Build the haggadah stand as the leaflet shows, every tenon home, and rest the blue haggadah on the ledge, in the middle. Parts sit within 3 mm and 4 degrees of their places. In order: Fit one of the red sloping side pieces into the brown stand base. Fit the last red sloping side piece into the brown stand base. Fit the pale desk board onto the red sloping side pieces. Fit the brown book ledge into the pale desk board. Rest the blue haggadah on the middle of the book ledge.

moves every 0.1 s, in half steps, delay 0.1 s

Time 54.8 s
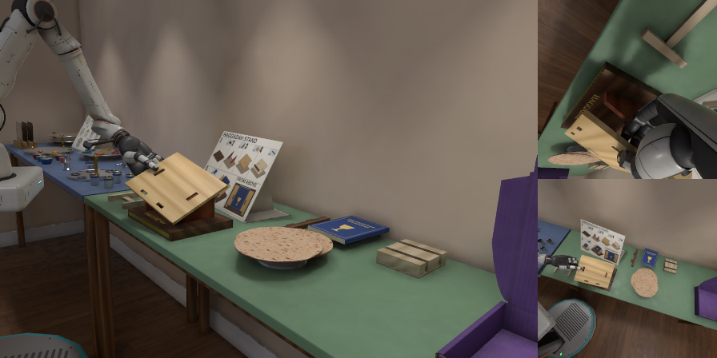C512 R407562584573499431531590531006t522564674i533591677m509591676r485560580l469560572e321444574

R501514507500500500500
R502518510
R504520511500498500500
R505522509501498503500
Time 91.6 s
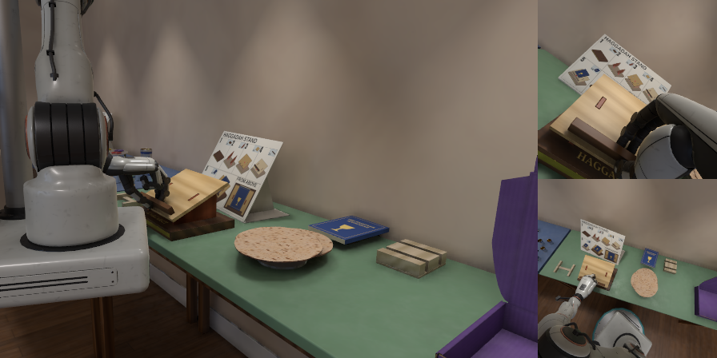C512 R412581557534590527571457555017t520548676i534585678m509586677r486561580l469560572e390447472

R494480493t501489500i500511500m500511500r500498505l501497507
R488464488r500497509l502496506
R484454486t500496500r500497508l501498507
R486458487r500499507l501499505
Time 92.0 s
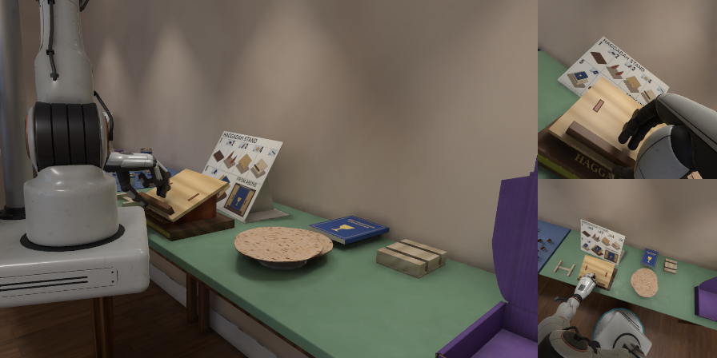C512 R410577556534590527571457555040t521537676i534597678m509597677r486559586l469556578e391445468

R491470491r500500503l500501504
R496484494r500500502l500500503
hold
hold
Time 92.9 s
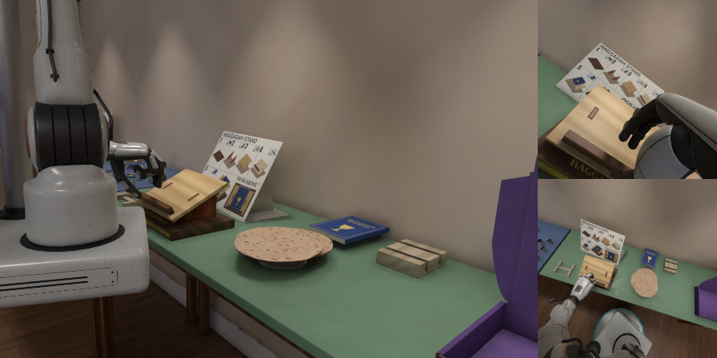C512 R408570554534590527571457555054t521529678i534606678m509602678r486557595l470555585e393441462

Rt499440475i496555474m497562475r496617544l488589554
Rt500462477m497543475r498606512l485617512
Rt501482484i499515489r502563488
Rt501493492r502520491l497542470
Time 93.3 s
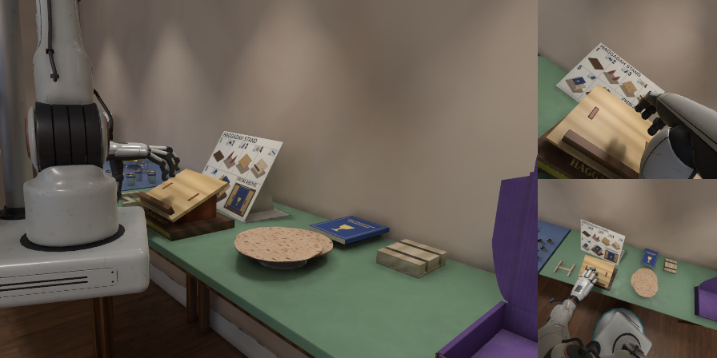C512 R408570554534590527571457555137t520454657i530678653m506677655r481661656l459636648e393441462

Rt501497496i500504497r501511494l500514484
R509496495500502500500t501506503i500493507m500494507r500500504l505493507
R520490490500506500500t500510509i500486513m500488512r499491510l504491510
R543480478497512501500t500512512i500486513m500488512r500488512l503490511
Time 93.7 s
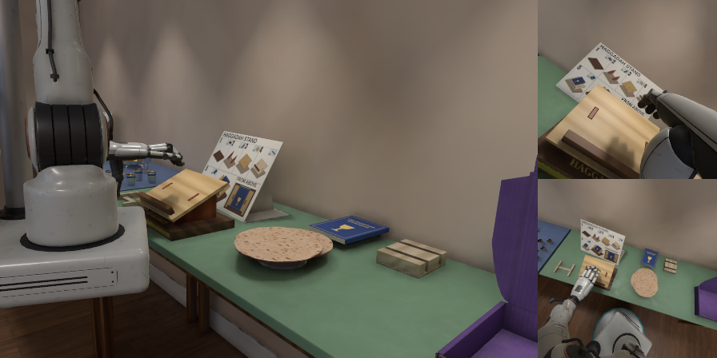C512 R408570553534590526572457555137t521449650i530684649m505684650r483684646l457677619e393441462

R569468466497518501500t500512510i500487511m500488511r500487511l501492508
R591462456498526499500t500511507i500489509m500488510r500489509l501492508
R608462453498534499500t500510505i500495504m500495504r500495504l501497503
R616468459497540501500t500506504i500496503m500495504r500496503l500497503
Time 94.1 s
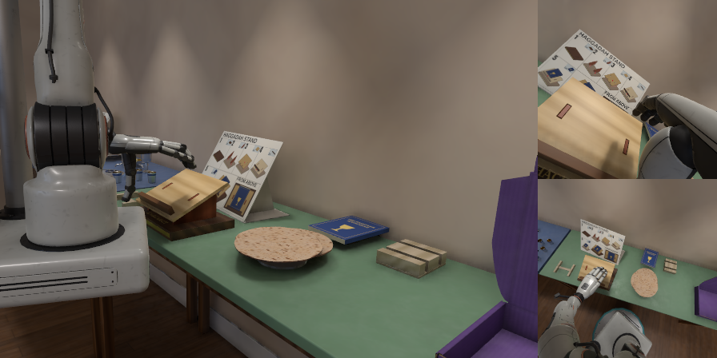C512 R422564546536591520579458546137t521464663i530666665m506668665r483667661l460663634e399437456

R622476466497544503500t500504502
R626484475497546503500t500497500i500498501m500499500
R628488480497548501500t500502501i500492503m500496501
R630492481497548501500t500496497i500500501m500499501
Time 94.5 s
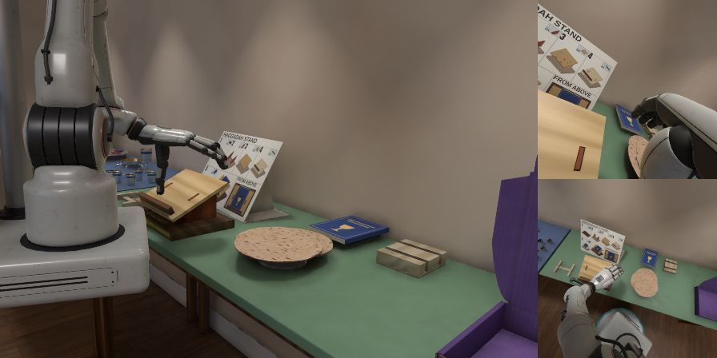C512 R449559538537593506591462519137t521471667i530662668m506664669r483664664l460660637e407436454

R632494482497548503500t500502500
R632492482500548504500t500509503i500499500m500499500
R635492481503548503500t500501500i500500499m500501500
R636494482505548504500t500499500i500501499m500501500
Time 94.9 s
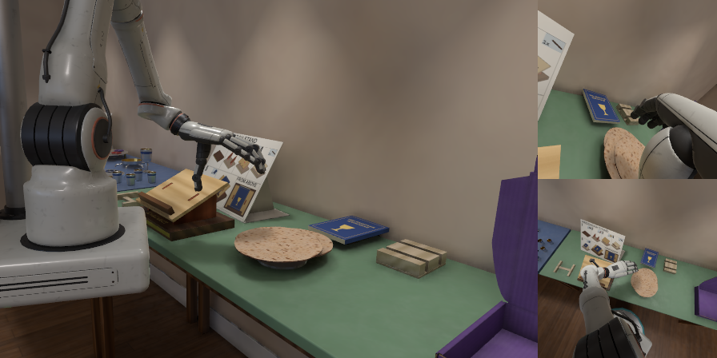C512 R473558534533594493594466491137t521470666i530662669m506663670r483664664l460660637e416438462

R633498485505544504500m500501500
R633504489506542505500
R632514500508540506500
R630526510508536506500
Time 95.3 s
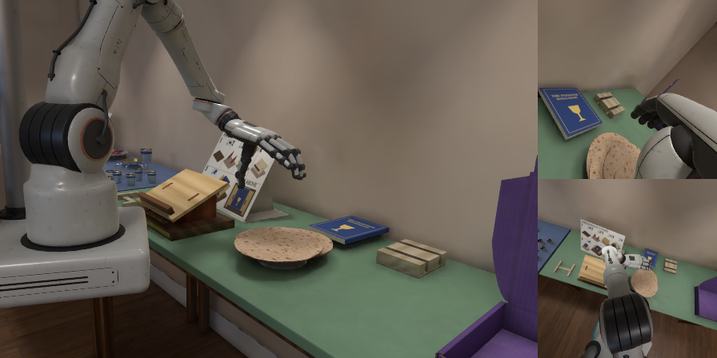C512 R506557530522597486585474455137t521471667i530662668m506663670r483664664l460660637e430445470

R623538520508530506500
R622544526513526506500
R621548530515524505500
R617546528518522504500
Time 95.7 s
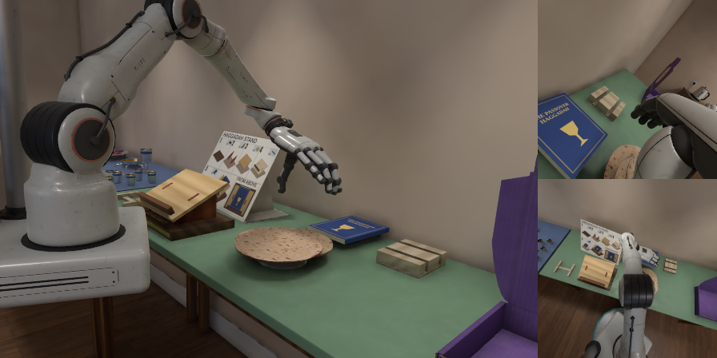C512 R533565534511599489573484433137t521471667i530662668m506663670r483663664l460660637e448461482

R607544526519518502500
R586534518516514499500
R558522514512508497500
R533512509508504497500
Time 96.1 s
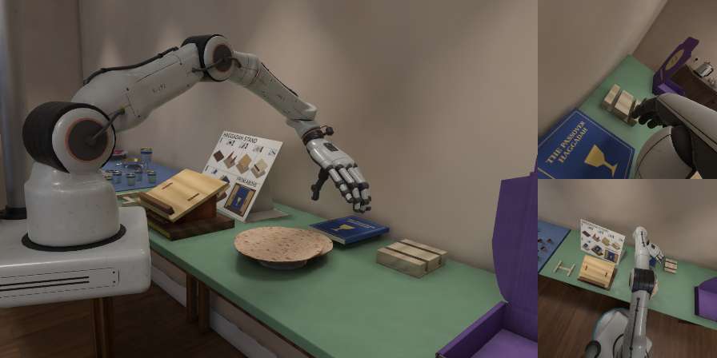C512 R554574539506600497563494423137t521471667i530662668m506663670r483663664l460660637e463482487

R512504503
R502500501503500497500
hold
hold
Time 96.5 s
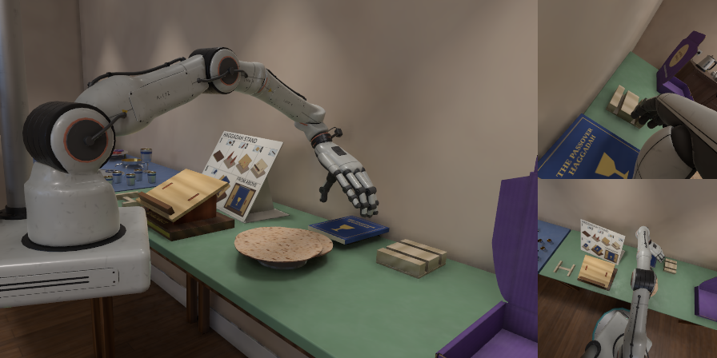C512 R560576541507600502560497420137t521471667i530662668m506663670r483663664l460660637e466486488

R498514499
R496532498
R496548498
R496554498501500498500
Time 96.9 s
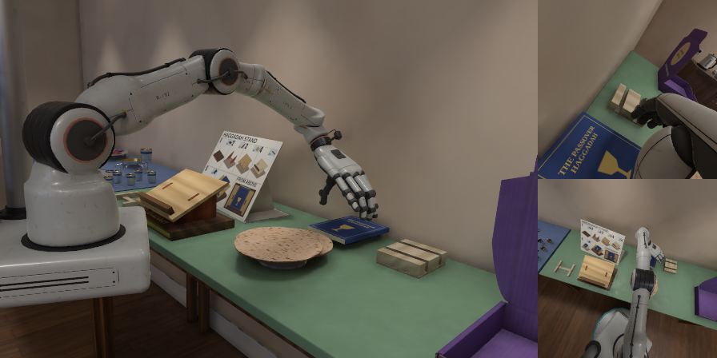C512 R560580542507600502560497420137t521471667i530662668m506663670r483663664l460660637e466487488

R497550497
R497542497
R499526497
R498516499
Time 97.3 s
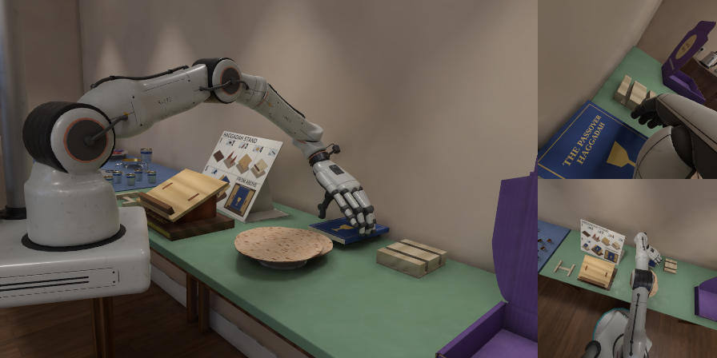C512 R560591542508600502560497420137t521471667i530662668m506663670r483663664l460660637e467492490

R498506499
hold
hold
hold
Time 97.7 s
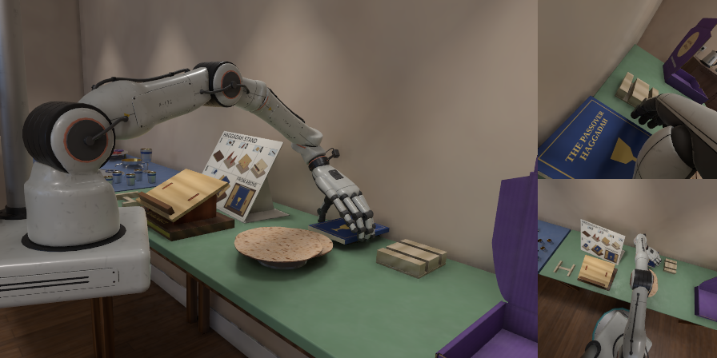C512 R560594542508600502560497420137t521471667i530662668m506663670r483663664l460660637e467494490

hold
R497496497
hold
hold
hold
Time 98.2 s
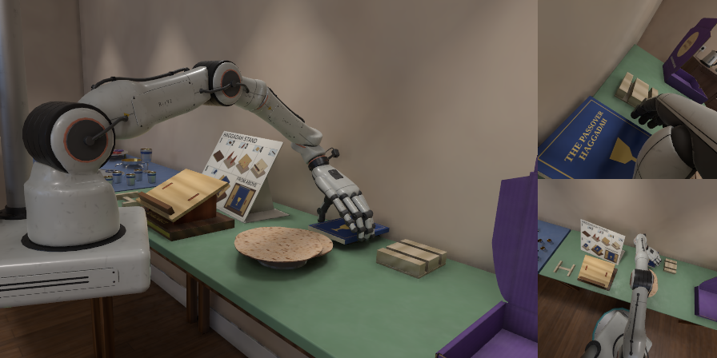C512 R560593542508600502560497420137t521471667i530662668m506663670r483663664l460660637e467493490

Rt500506503i500496503m500495503r500496503l500495504
hold
Rt500505503i500495503m500495503r500495503l500495504
Rt500501501i500495503m500496503r500495503l500495503
Ri500495503m500496503r500495503l500492505
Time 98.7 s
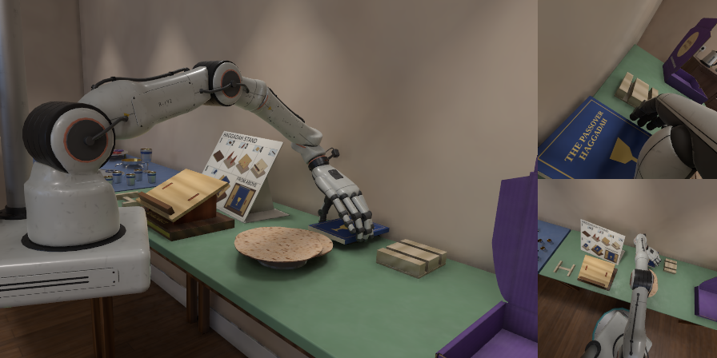C512 R560594542508600502560497420137t521476670i530657672m506657673r483659667l460654641e467493490

Rt500502502i500496503m500496503r500496503l500492505
Rt500504502i500495503m500495503r500496503l500496503
Rt500505503i500495503m500495503r500495503l500498501
Rt500505503i500494503m500495502r500494502l501498501
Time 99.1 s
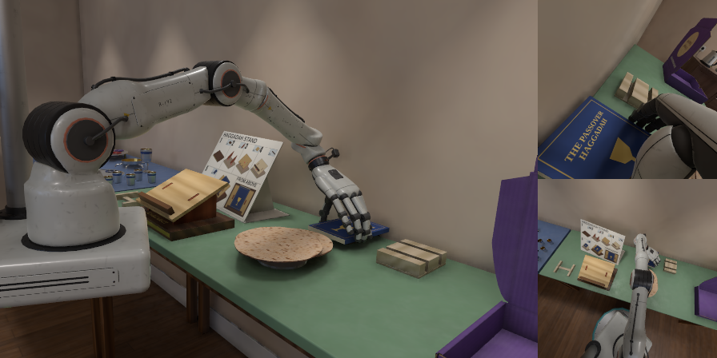C512 R560593542508600502560497420137t521479672i530652675m506652677r483653671l460647646e467493490

Rt500504502i500499500m500494500r500494501
Rt501507501i500495501m500498500r500494500l500498501
Rt501523505i500489503m500495501r500497501
Rt501539506i500483505m500491502r500495501
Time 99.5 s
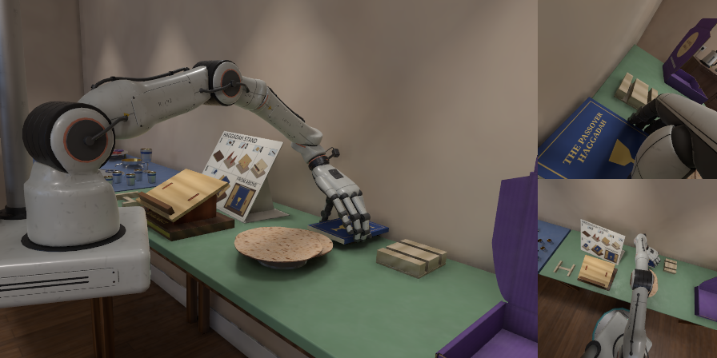C512 R560593541508600502560497420137t521479673i530649677m506649677r483648672l460644647e467493490

Rt501543506i500480505m500489501r500494501
R498496499t501543506i499479505m500488501r500494501l500499501
R499490497i499478506m500487501r500493502
R499476497r500492502
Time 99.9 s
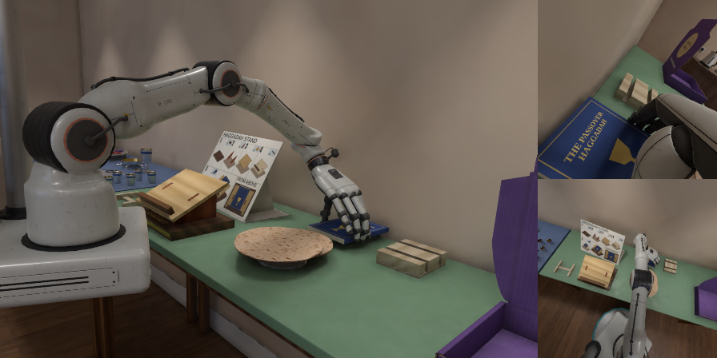C512 R560593542508600502561497421137t522483674i529650677m505649678r482649672l460643648e467493490

R499462497t500541505
R495450496
R489442495
R473434492501502498500
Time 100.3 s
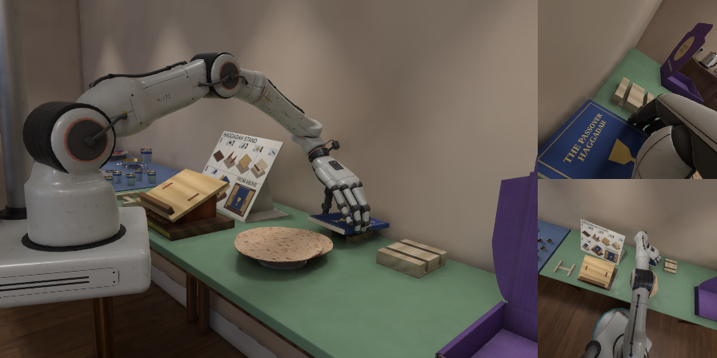C512 R559587541508600502560497420137t522483674i529649677m505649678r482649672l460642648e466489489

R453430487501506498500t498541505i500477506
R436428481500508496500
R425426476500510496500
R419426475503510495500
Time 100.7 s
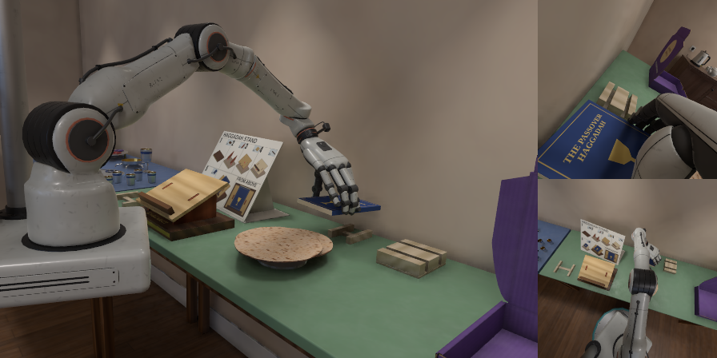C512 R548571539511599503557496418137t522483674i530649677m505649678r482649672l460642648e460474485

R419426475503508495500t497541505m501486501r501492502
R414426476503508495500
R413428477503508493500
R411438483503506493500
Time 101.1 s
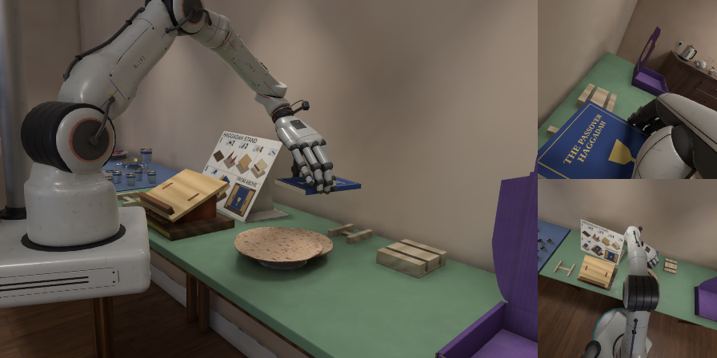C512 R530555534516598505551496414137t521483674i530649677m505649678r483650672l460642648e447456477

R407452492503502493500
R401470505501500494500
R397488514501498494500
R395500522501496494500
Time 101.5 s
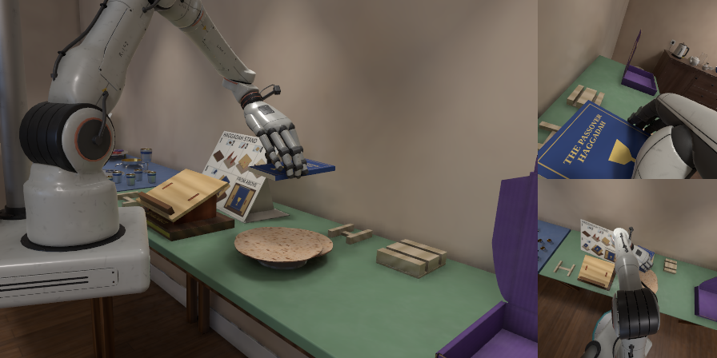C512 R510546534523597508550495414137t521483674i530649677m505649678r483650672l460642648e435446470

R394504524501494494500
R391504526503492495500
R392504525503492495500
R393506525503492495500
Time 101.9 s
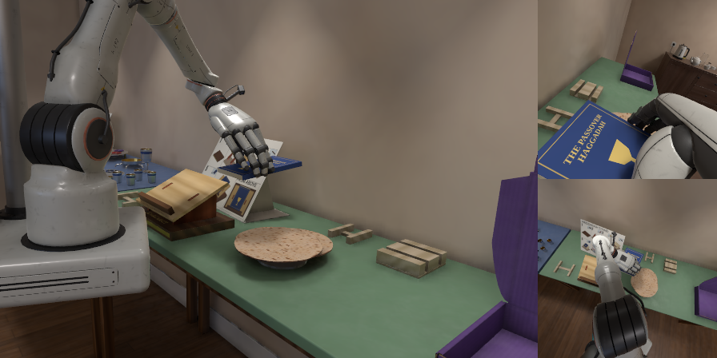C512 R489548540527596510553494416137t521483674i530649677m505649678r483650672l460642648e425443469

R393508525503490495500
R393506525505490494500
R393506527508490493500
R396510529508492493500
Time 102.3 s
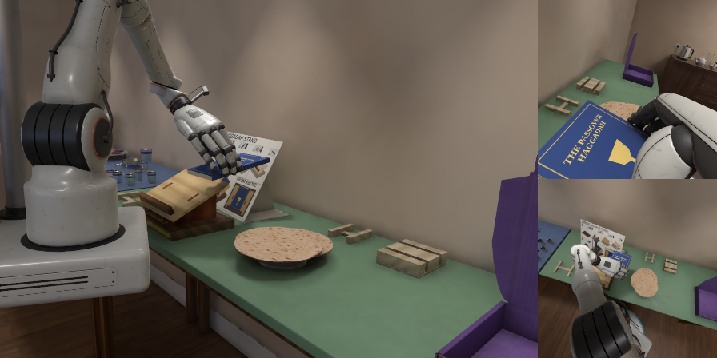C512 R463549547533593515559492420137t521483674i530649677m505649678r483650672l460642648e415443470

R400518535507492494500
R406526545509494495500
R412534552511496494500
R419538555511498494500t498540505i500479505m501486501r500491502
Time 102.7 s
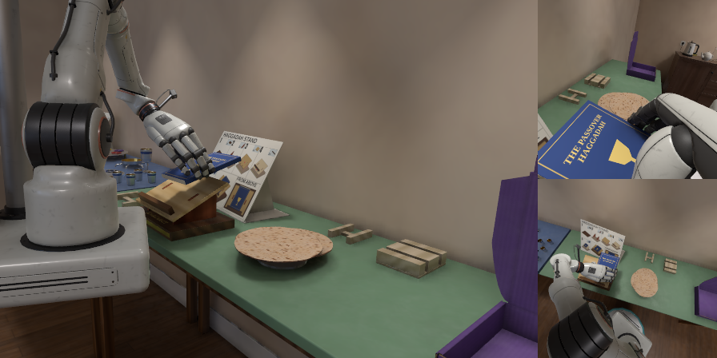C512 R442554556537590522562493422137t521483674i530649677m505649678r483650672l460642648e406446475

R430538556511500494500
R445532547511500496500
R461522532510498498500
R479510517
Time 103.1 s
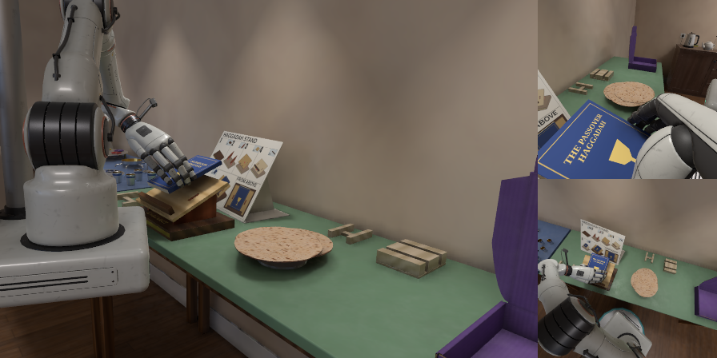C512 R428562567542586528561496421137t520483674i530649677m505649678r482650672l460642648e398456485

R493504506
hold
R501498498502500501500
R501496498
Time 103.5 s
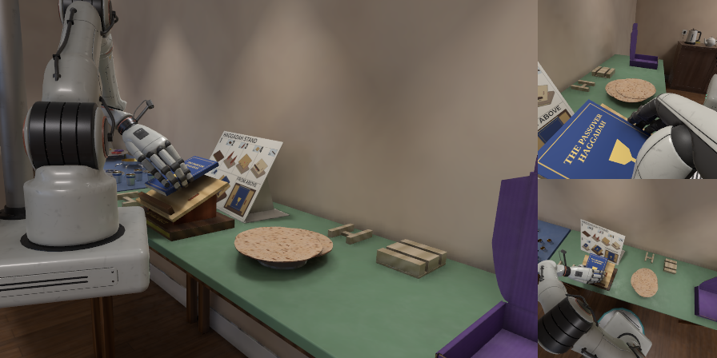C512 R426563569542586529562497421137t520483674i530649677m505649678r482650672l460642648e397457487

hold
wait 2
R503498499
hold
Rt499539505i499479505r500490503
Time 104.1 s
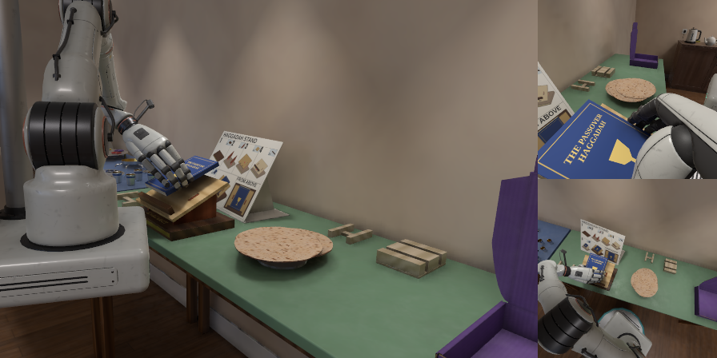C512 R426563569541586530562498421137t520483674i530649677m505649678r482650672l460642648e397457487

hold
hold
R503506499501500498500
R504514500r501491502
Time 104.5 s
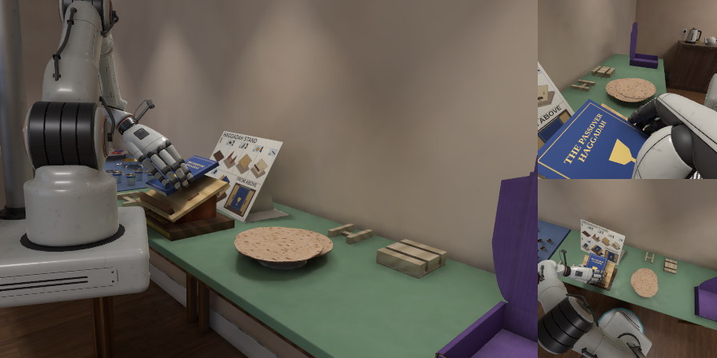C512 R426563569541586530562498421137t520483674i529649677m505649678r482650673l460642648e397457487

R506524501502500496500
R506528501503500495500
R502526496502500496500
R498516495
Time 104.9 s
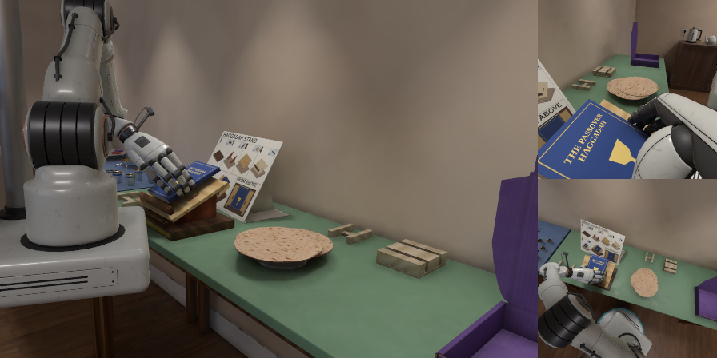C512 R428569569544584530561496421137t520483674i529649677m505649678r482650673l460642648e396460489

R498510495
R499508497
R499504497
R501500498
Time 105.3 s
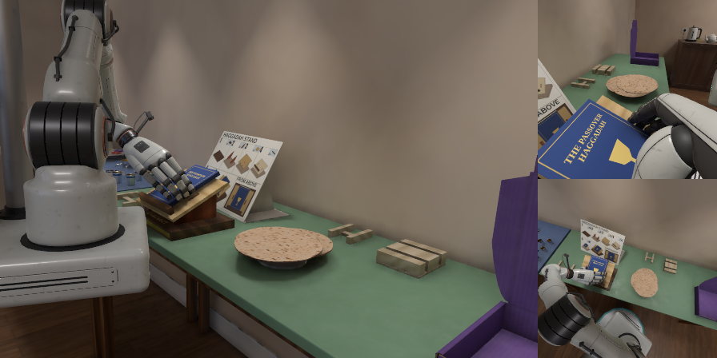C512 R427572569544584531561497421137t520483674i530649677m505649678r482650673l460642648e396462491

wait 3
R499498497t500519504i500490503m501493501r500496501
Rt499500500i500499500m500500501r500500501
Rt500499500i500501500m500501500r500501500l500501500
Rt500499500i500501499m500501499r500501499l500502499
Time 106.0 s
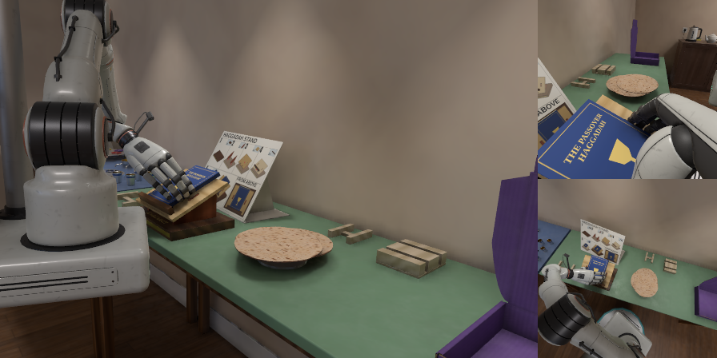C512 R427572569544584531561497421137t521483674i530650676m506650678r483650672l460642648e396462491

Rt500499500i500502499m500502498r500502498
Ri500503498m500503498r500503498l500503498
Rt500493497i500509495m500508495r500508495l501506496
Rt500488493i500514491m500512491r500513492l500514491
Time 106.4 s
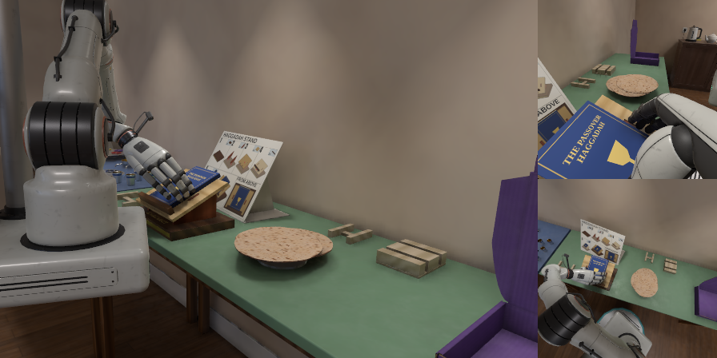C512 R427572569544584531561497421137t521480674i530651675m506652677r482652671l460644648e396462491

Rt500485491i500514490m500510491r500510492l499521486
R501498498t507488492i500512490m500512491r500512491
R499494497t503494495i500506495m500507495r500506495l500509492
R494486493t498499498i500502499m500504498l500505495
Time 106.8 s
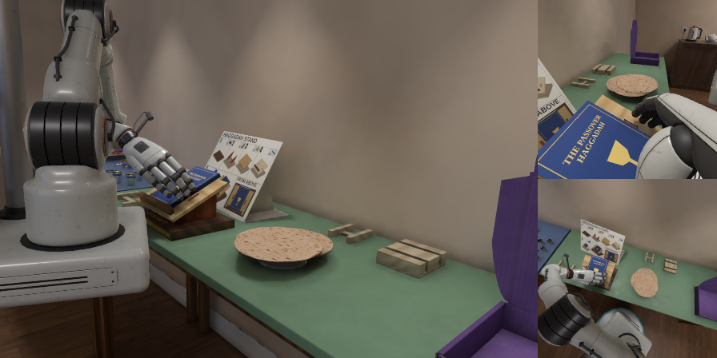C512 R427572569544584531561497421137t522465665i530667664m505665666r482665662l460661636e396462491

R488474488t496501499i500499501
R483464485
R474456479
R466452473
